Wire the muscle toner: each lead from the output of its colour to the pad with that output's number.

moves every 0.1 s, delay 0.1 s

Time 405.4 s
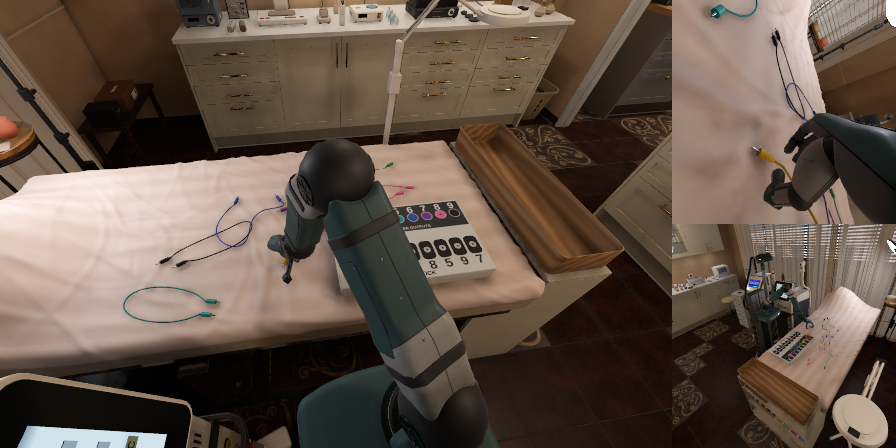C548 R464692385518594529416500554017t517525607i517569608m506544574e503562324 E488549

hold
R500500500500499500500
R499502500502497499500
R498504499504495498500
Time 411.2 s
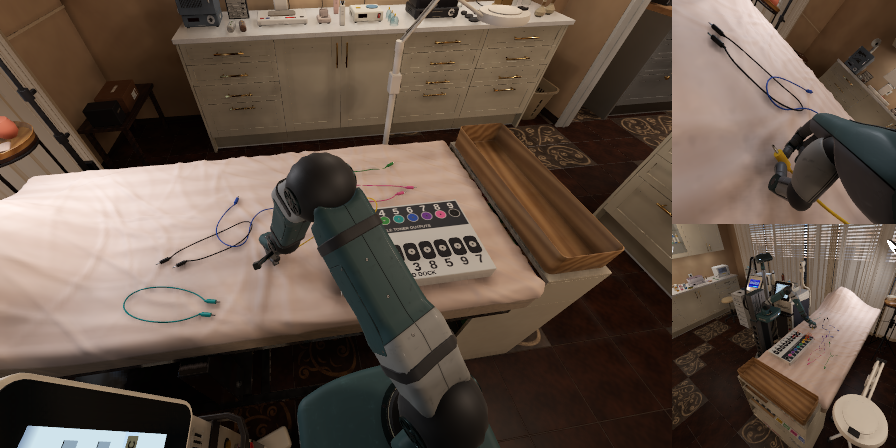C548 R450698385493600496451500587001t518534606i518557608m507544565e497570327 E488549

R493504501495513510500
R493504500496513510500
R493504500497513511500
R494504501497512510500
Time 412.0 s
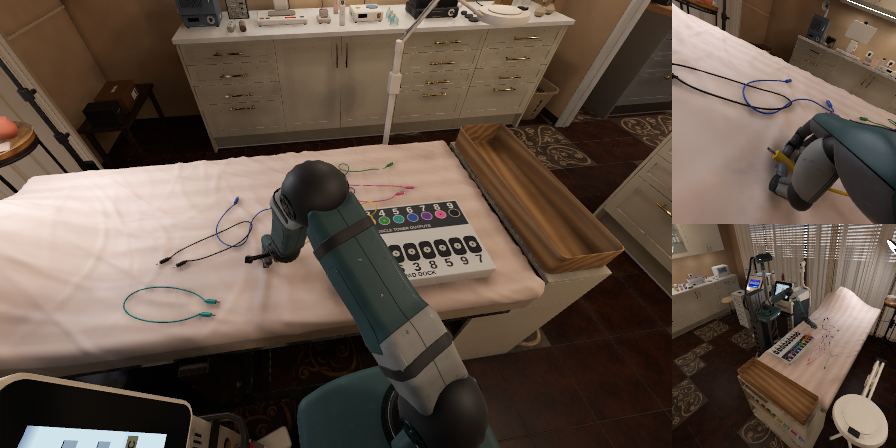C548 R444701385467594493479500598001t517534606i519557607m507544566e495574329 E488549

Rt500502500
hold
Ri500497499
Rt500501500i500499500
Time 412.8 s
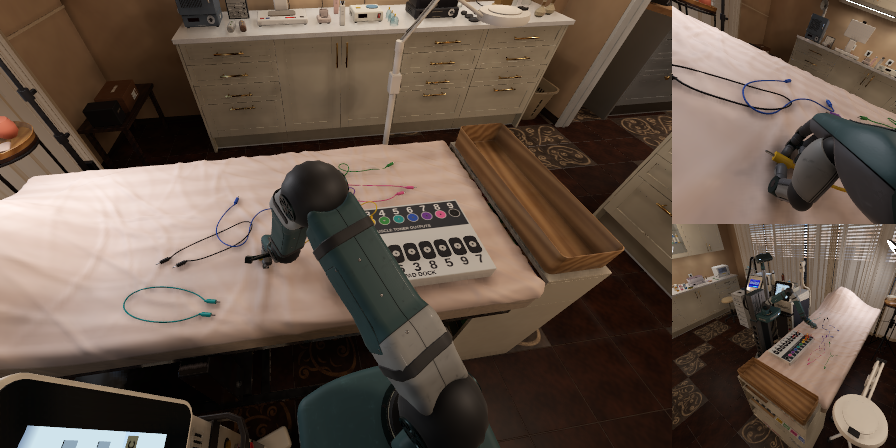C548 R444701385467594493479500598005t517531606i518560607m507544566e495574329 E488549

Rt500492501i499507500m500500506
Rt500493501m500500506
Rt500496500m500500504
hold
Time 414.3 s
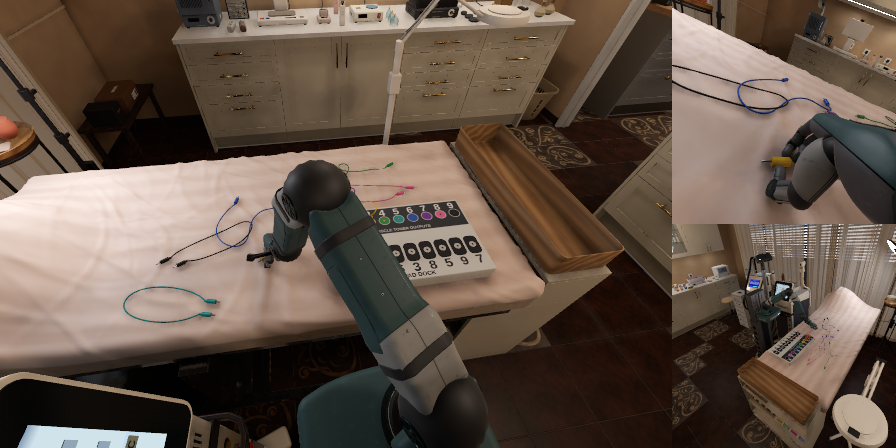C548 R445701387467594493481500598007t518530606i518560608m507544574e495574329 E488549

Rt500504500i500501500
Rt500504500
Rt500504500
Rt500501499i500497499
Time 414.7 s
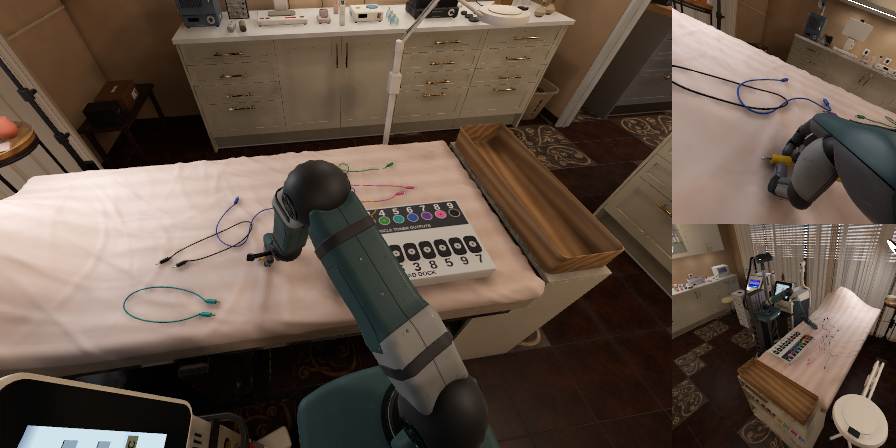C548 R445701387467594493481500598004t518534606i518562608m507544574e495574329 E488549

Rt500503498i501494498m500500497
Rt500505496i501492496
Rt501504498i501495498m500500497
Rt500502499i500498500m500500497
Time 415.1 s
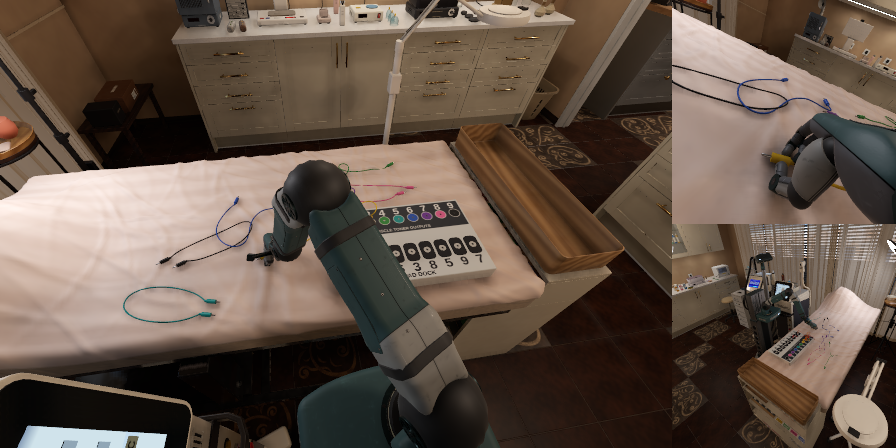C548 R445701387467594493481500598001t518535606i518559607m507544572e495575329 E488549

Rm500500497
Rt500503499m500500497
Ri500497499m500500497
hold
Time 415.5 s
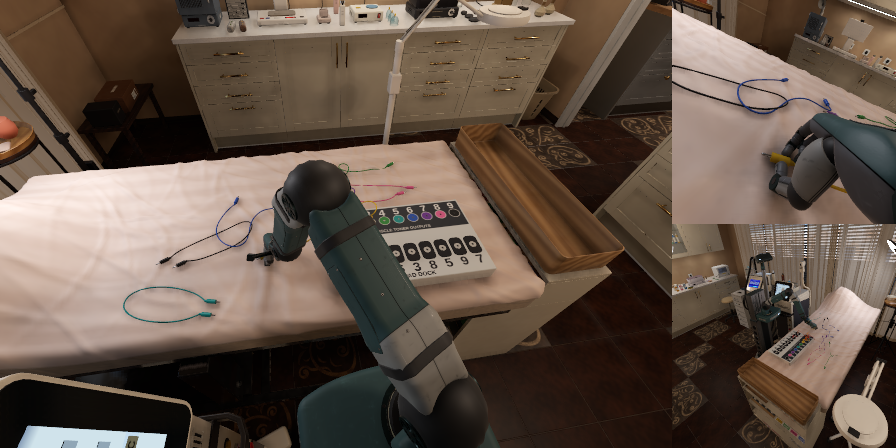C548 R445701387467594493481500598001t518535606i518559608m507544568e495574329 E488549

Rm500500497
hold
hold
Rm500501499
hold
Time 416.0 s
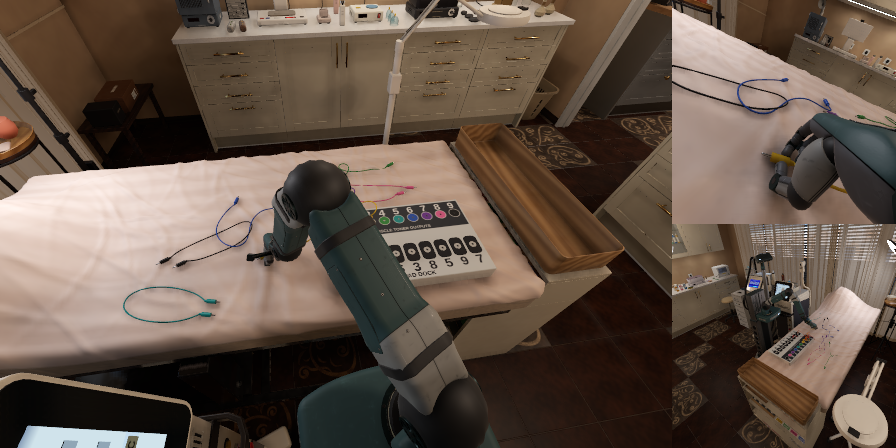C548 R445701387467594493481500598001t518535606i518559608m507544564e495574329 E488549

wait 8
R500499500501495495500t500506497i501494497
R500499500503489491500t501510495i502491495
R500499500504487489500t501511495i502490495
R500498500503487490500m500500499
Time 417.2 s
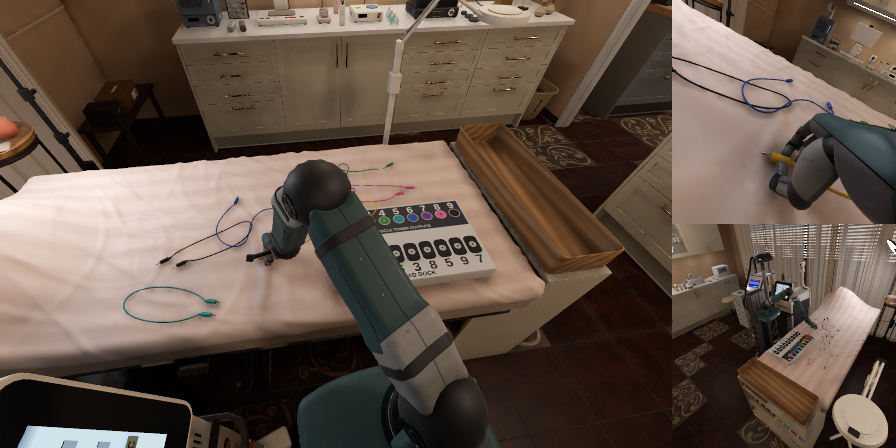C548 R445700387474596493473500596001t518536606i518558607m507545564e495574329 E488549

R500491500502492494500
R501482500501496497500
R507473500501497497500t501510494
R514465501502495495500
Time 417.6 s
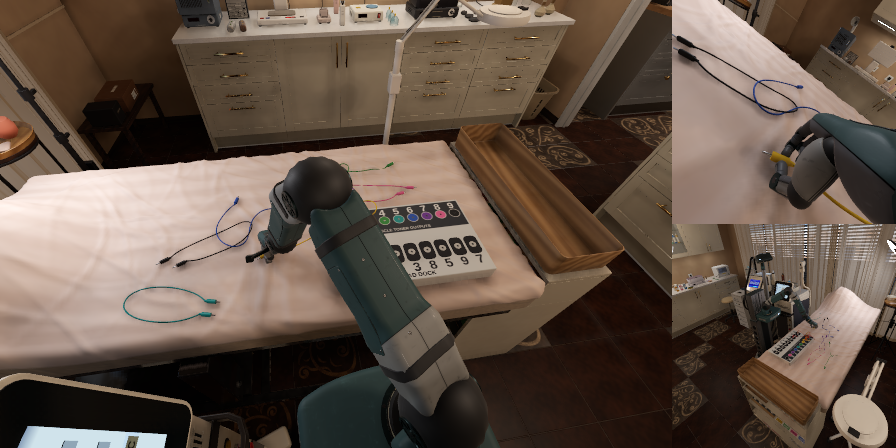C548 R446697387484599493461500592000t518536606i519557607m507545563e496571327 E488549

R520459502503493493500
R523456502504492492500t501511494i502490495
R524454502505491491500
R525454502505490491500t501514492i502488493
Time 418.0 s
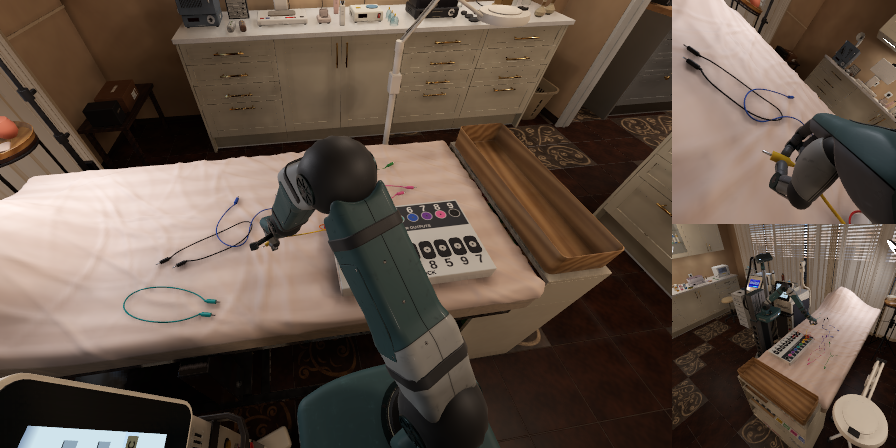C548 R454680388494600497452499588000t518536606i519558607m507545563e504558321 E488549

R527455503505490491500t502516490i502486492
R529456503506491491500t502518488i502484490
R533460503506491491500t503520487i503482489
R538466503507491490500t503522485i504481487
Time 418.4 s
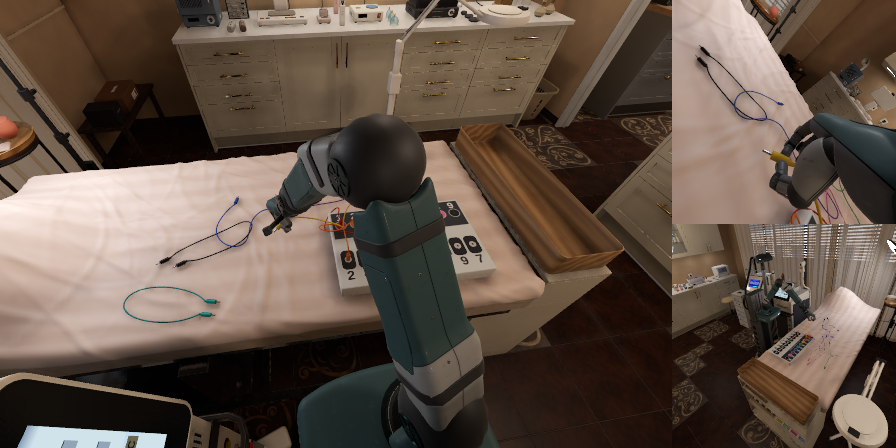C548 R466660389507600506440499580000t518537606i519557607m507545563e514546310 E488549

R544475504507493491500
R548483505508495491500
R551493505508496491500
R553501505507498491500
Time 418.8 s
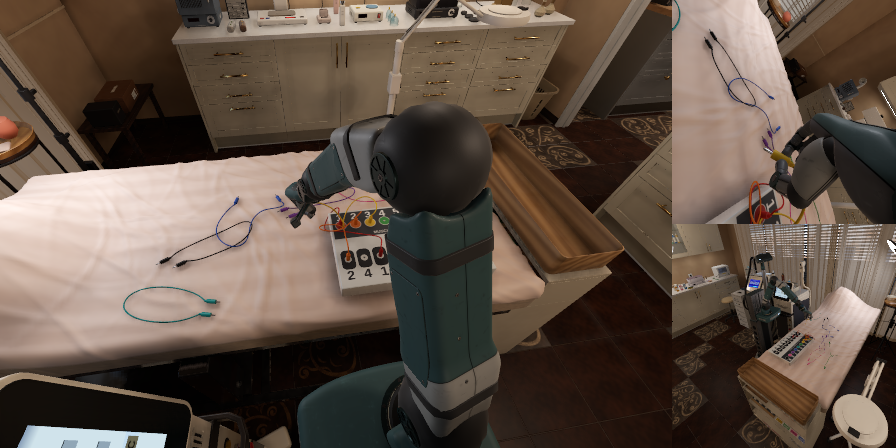C548 R484648391519596519431499573000t519537606i519557607m507545563e524539302 E488549

R553505505507500492500
R554507505507501492500
R554508505507502492500
R554509505507502492500
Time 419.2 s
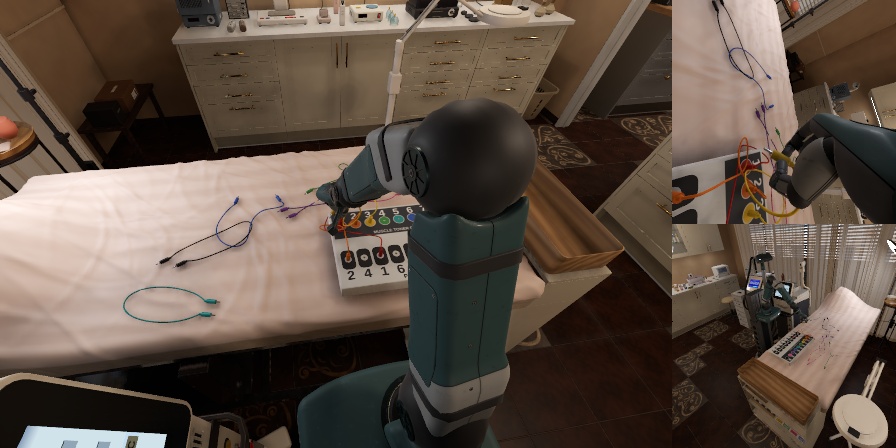C548 R506650393530591530430500571000t519537606i518557607m507545563e530538300 E488549

R554509504507503492500
R554510503507504492500
R554511500507504492500
R553512496507504491500
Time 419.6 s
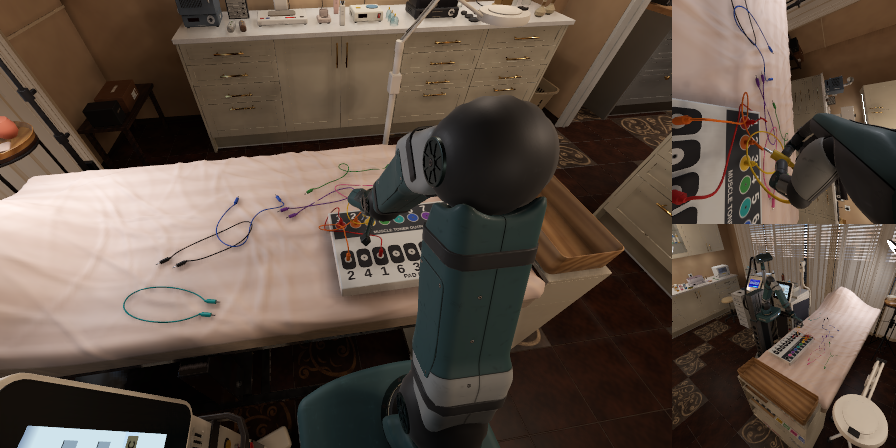C548 R532654395542582538433500575000t519537606i518557607m507545563e536539303 E488549

R552515491507504491500
R550517486507505491500
R546519481507505492500
R541522479506505492500
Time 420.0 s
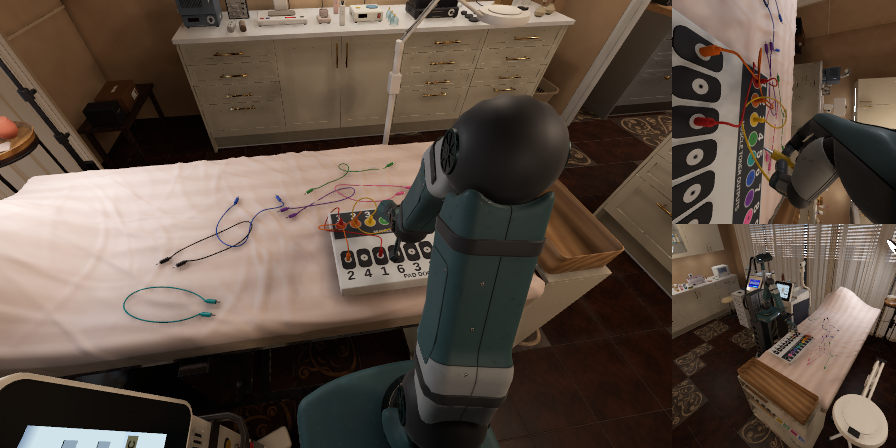C548 R551659392553573543437500578000t519537606i518557607m507545563e541540307 E488549

R532525482504504494500
R523526488503503496500
R513523494t501519487i504482488
R505519497500501499500t501515490i503485491m500501498
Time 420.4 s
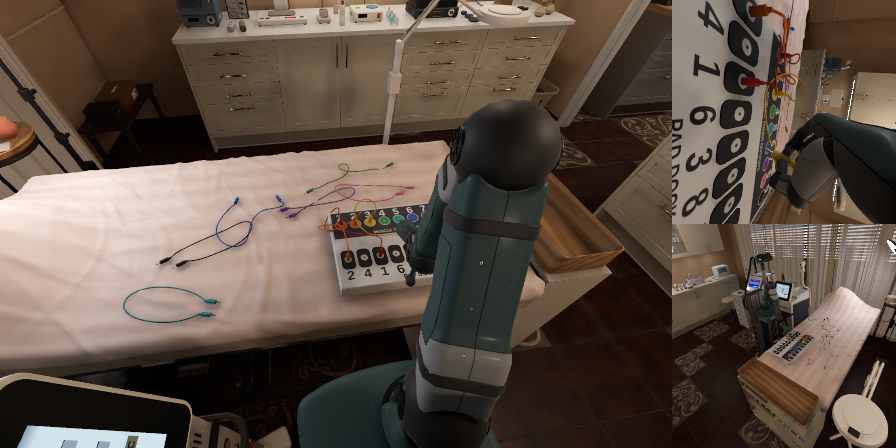C548 R564669385562565544442499582000t519537606i518557607m507545563e547547317 E488549

R502510499t500512493i502489494
R500503500t500509495i502491496
R500500500
Ri502491495m500500501
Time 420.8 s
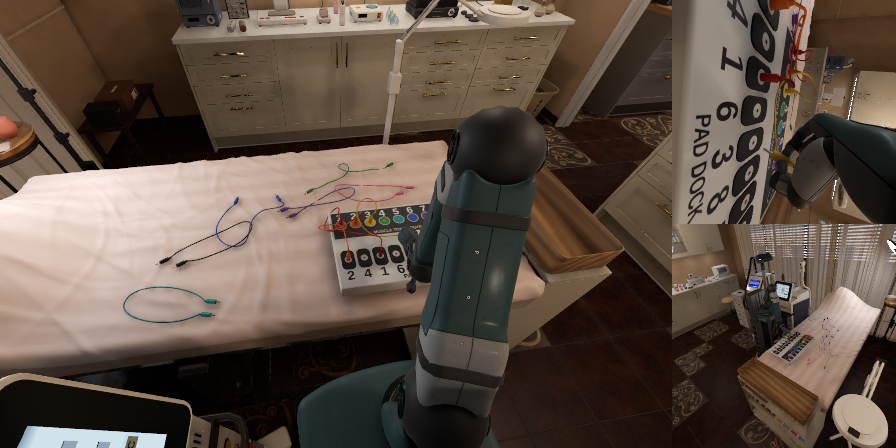C548 R566674384563564544443500582000t519537606i518557607m507546561e548551322 E488549

hold
hold
R499506504500499500500
R499513508
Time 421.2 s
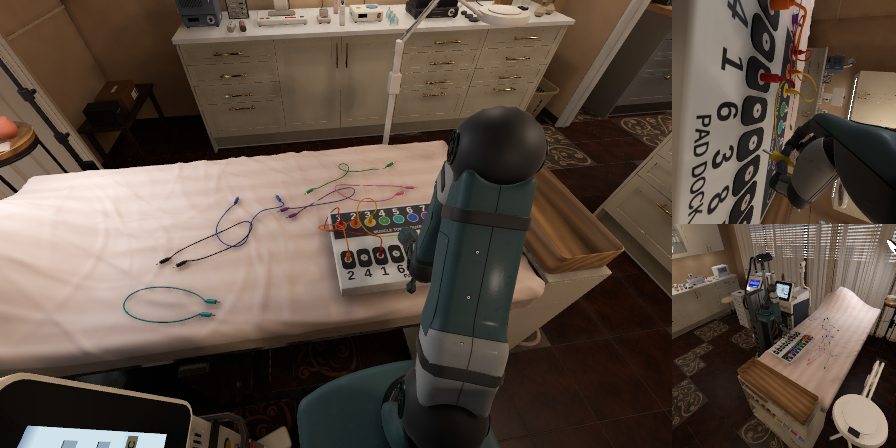C548 R566674384563564544443500582000t518537606i519557607m507546562e548552323 E488549

R500514509
R500511508
R501508506
R501506506
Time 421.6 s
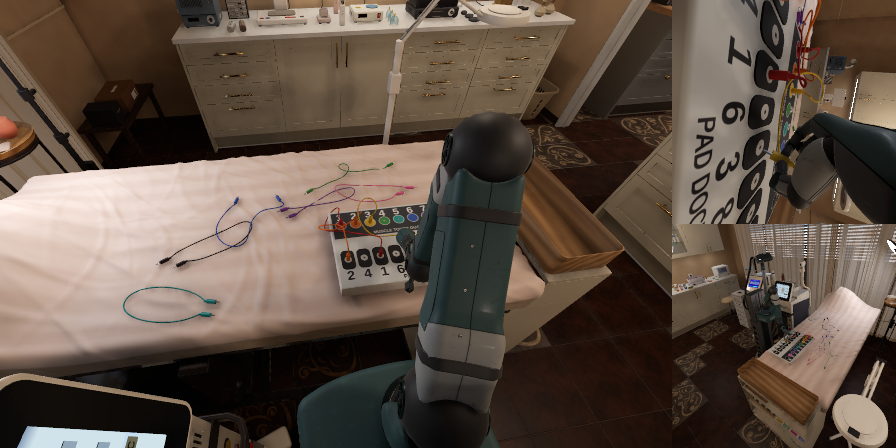C548 R566679387562564544442500582000t518537606i519557607m507546562e549555327 E488549

hold
hold
Rt502512493i502489494
Rt502514491i502487492
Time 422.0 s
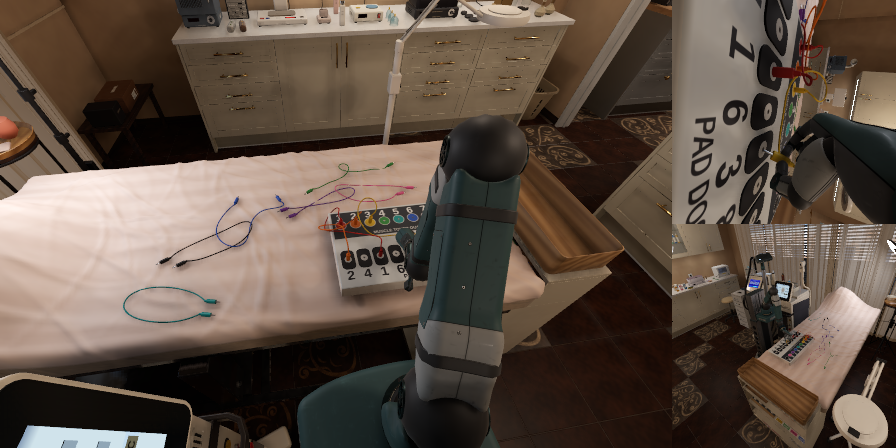C548 R566681389562564544442500582000t517536606i519558607m507546562e549557329 E488549

Rt503517490i502485491
Rt502513493i500489494
Rt501509495i500491495
hold
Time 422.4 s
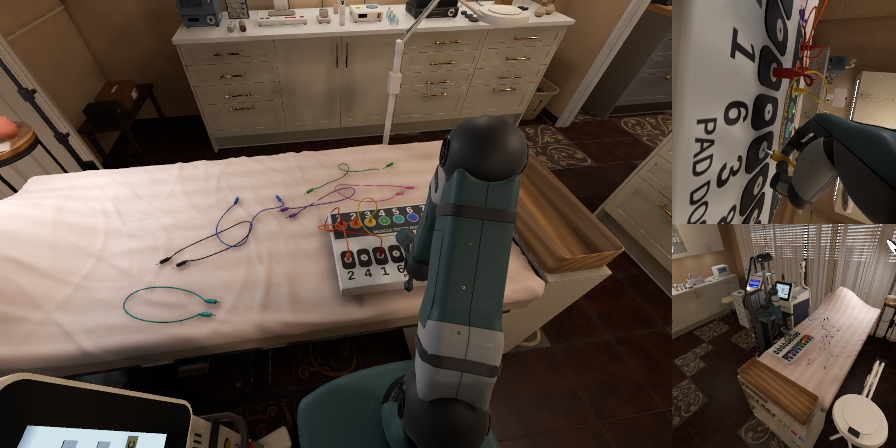C548 R566681389562565544442500582000t518537606i520557607m507546562e549557329 E488549

Ri499491495
hold
hold
hold
R500499500500500499500
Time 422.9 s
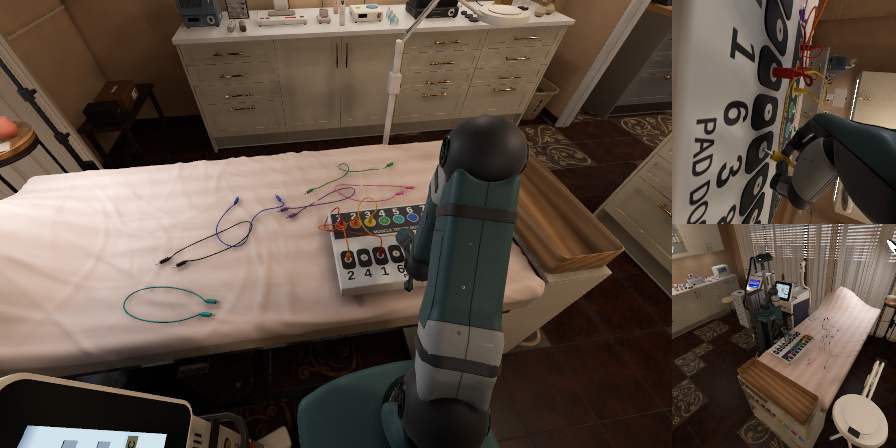C548 R566681389562565544442500582000t518536606i518557607m507546562e549557329 E488549

hold
R500500499
R499501499
R499502499500500500500
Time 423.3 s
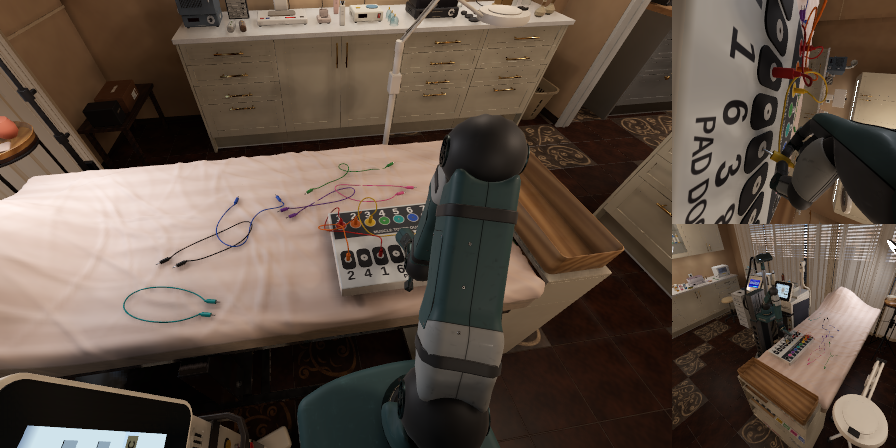C548 R566681389563564544442500581000t518536606i518557607m507546562e549557329 E488549

R500503499t502511495
R500504499t503513493i503488493
Rt503516491i503486491
Rt502513493i502489493
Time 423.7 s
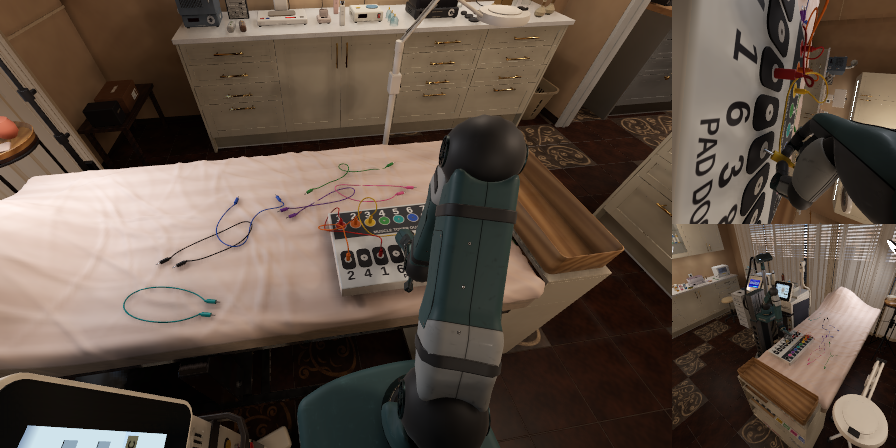C548 R566681388563564544442500581000t518536606i518557607m507546562e549557329 E488549

Rt502512494i502489494
Rt503514492i503487492
Rt503515492i503486492
Rt503513493i503488493
R501502500t502511494i502490494
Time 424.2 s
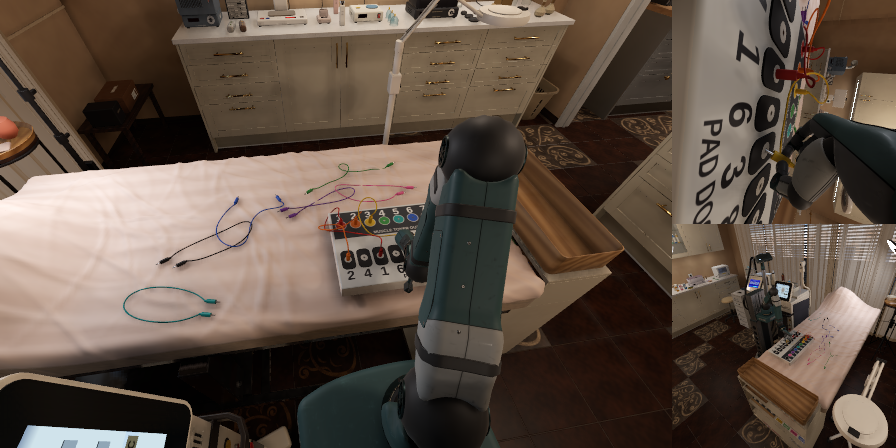C548 R565682388563564544442500581000t517537605i518557607m507546562e549557329 E488549

R499502498t502509496i501492496
R497501496t502507497i501494497
R496500494500499499500t502505498i501495498
R496500494500499499500i501495498
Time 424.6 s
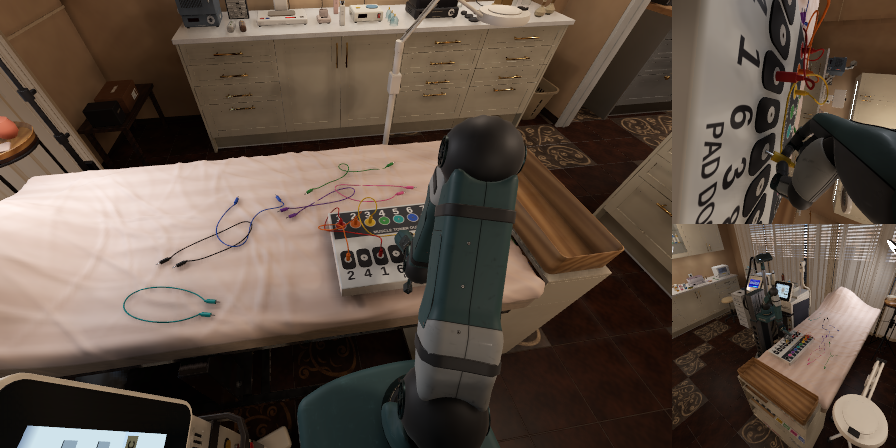C548 R565681388562564545442500581000t517536606i518558607m507546562e549557329 E488549

R496500494500499500500t502504498i501496498
R496500495t502503498
R497501496
Rt501503499i500497499
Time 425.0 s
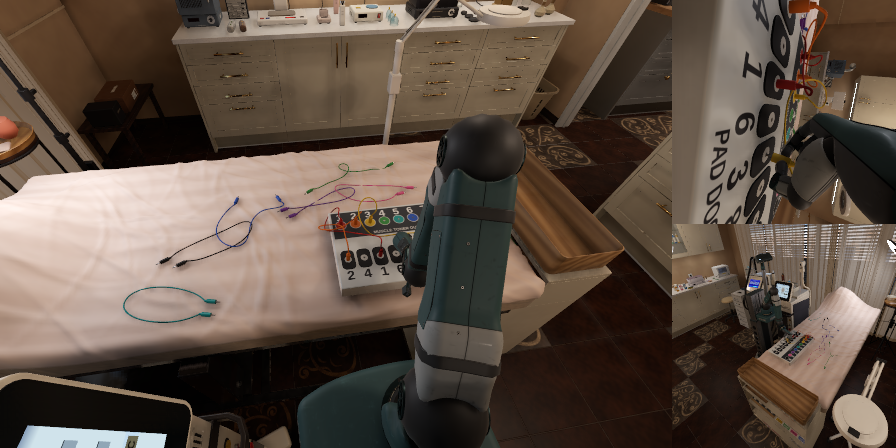C548 R563681386562564546441500580001t518536606i519558607m507546562e548557329 E488549

hold
Rm500499501
Rt501504498i501496498
R499501500t502511494i502490494m500499503
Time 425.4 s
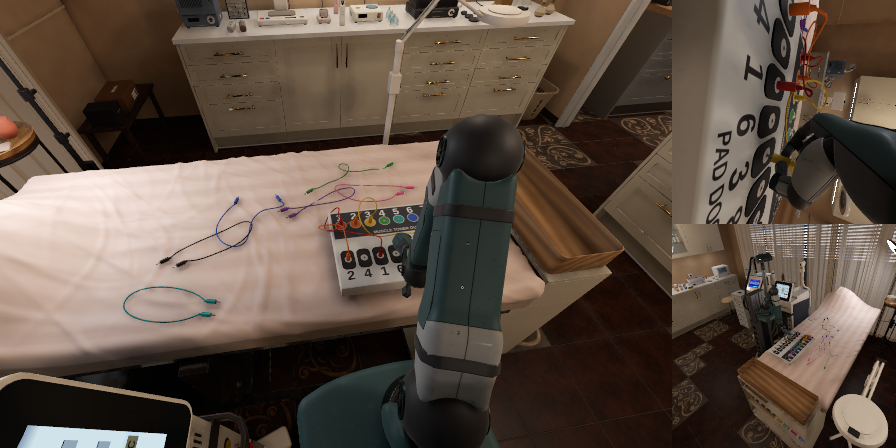C548 R563681385562564546441500580001t518536606i518558608m507545563e548557329 E488549

Rt503518489i504483489
R499503499t503522486i504480486m500500501
R499504499i505480486m500500499
R500505500
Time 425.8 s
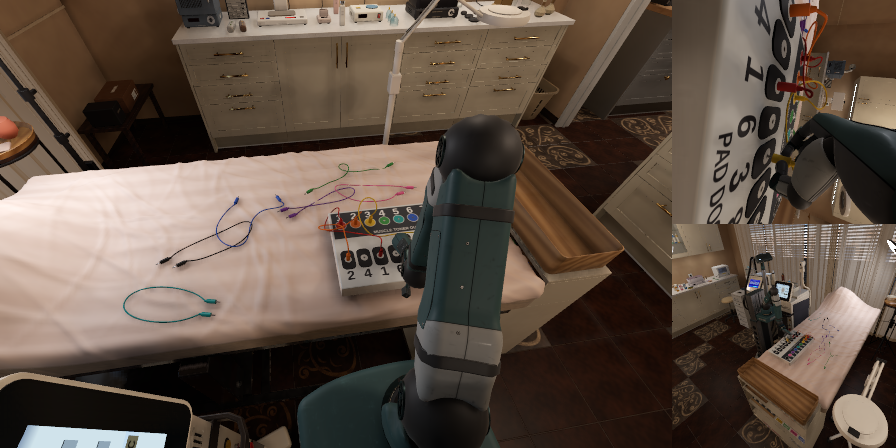C548 R563681385562564546440500580000t518537606i518558608m507544565e548557329 E488549

R500504500m500501498
R500504500t503521486
R500504500t503522485i505478485
hold
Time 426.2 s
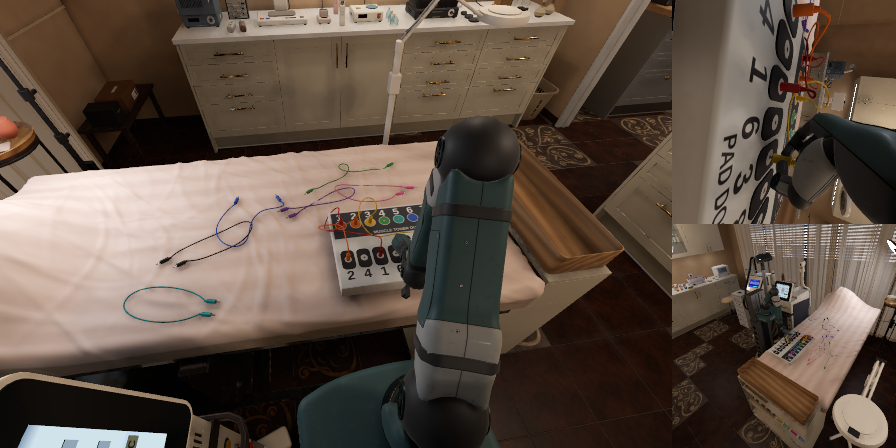C548 R563682385562564546440500580000t517537606i518558608m507545563e548558330 E488549

hold
hold
hold
hold
R500502500t502514492i503486491
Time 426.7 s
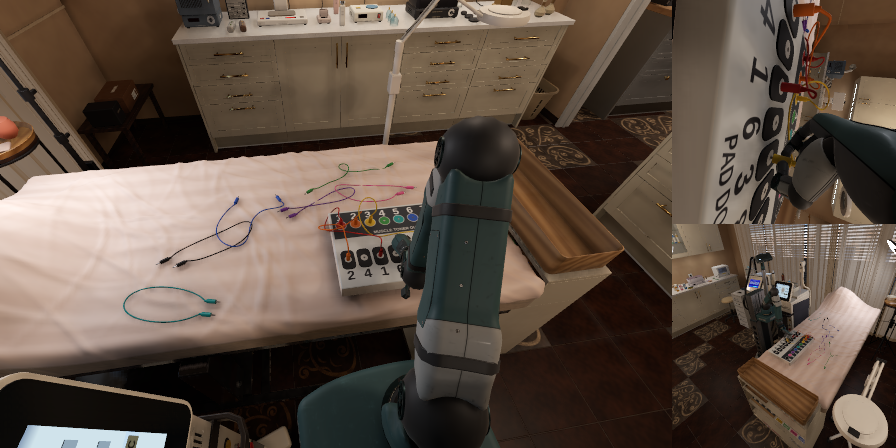C548 R563683385562564546440500580000t517537606i518558608m507545563e548558330 E488549

R500501500t500502499i500497499
R500500500t500498500i500502500
Rt500496501i499504500
R501498500497502504500t500494502i499506500m500499502
R501495501494505508500t501493501i500506499m500499505
R502492501493507511500t501496500i500503500m500500506
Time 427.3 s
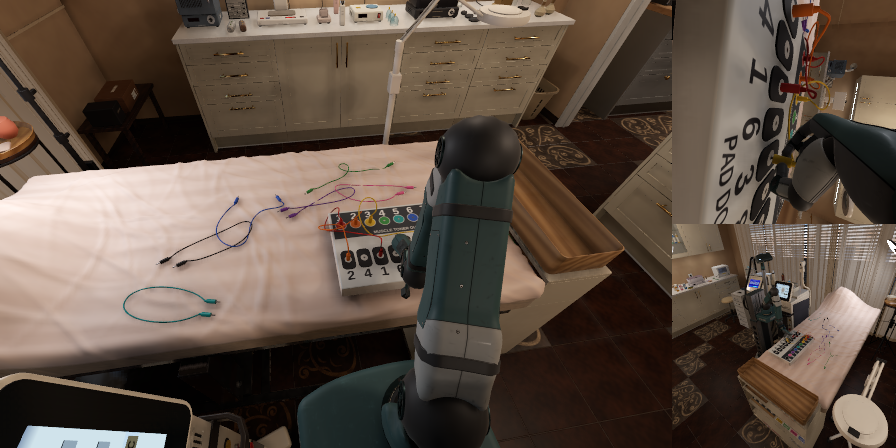C548 R563682385561566544441500581005t517533607i518562608m507545563e548557329 E488549

R502492501493509512500t501499499m500500506
R502492502493510513500i500499500m499500507
R501493501493511513500m499499507
R501495500493511513500
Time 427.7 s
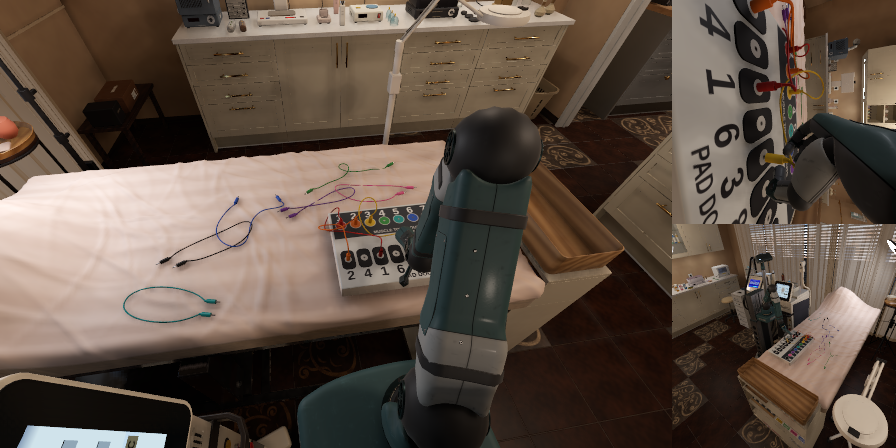C548 R563680385553580529452500588010t518530607i518565608m507544571e548551322 E488549

R501496501494511512500m500500501
R501497501496512512500
R501498501497513512500
R501499500497513512500
